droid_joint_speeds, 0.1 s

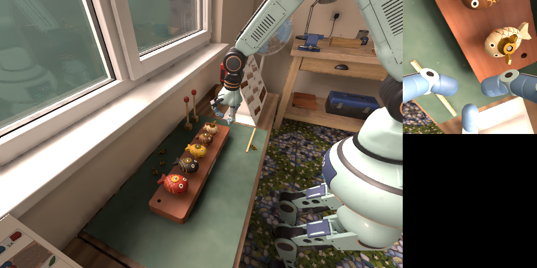R joints 3 25 111 -7 31 59, 455 -42 154, 6 -8 -100, 56 -82 10, 27, tips 0 -22 132, 18 11 132, -19 11 132. Torso joints 254. Base. Camera 295 598 592, 31 -71 -63, -92 -39 -1

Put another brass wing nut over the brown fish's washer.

[-0.06, -0.15, 0.67, -0.65, -0.64, -1.15, 0.81, 0.000, 0.000, 0.000, 0.000, 0.000, 0.000, 0.000, 0.000, 0.000, 0.000, 0.000, 0.000, 0.00]
